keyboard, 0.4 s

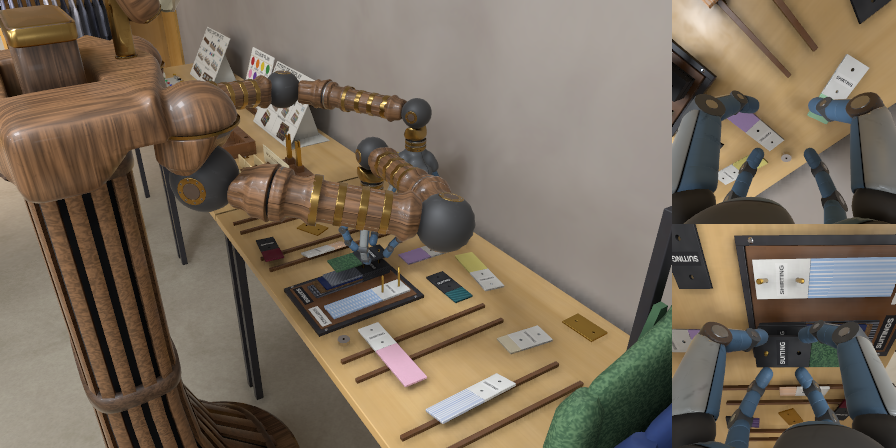R 58 839 1342, -3 100 4, -95 -4 30, 67, tips 0 -44 178, 44 -4 178, -3 42 178, -42 4 178. L 198 814 1540, 0 100 0, -47 0 89, 100, tips 0 60 178, 60 0 179, 0 -60 179, -60 0 179. Base. Camera 928, -2 49 87, 100 4 0

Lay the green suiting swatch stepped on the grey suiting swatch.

R> f19 k1 q1 l1 x15
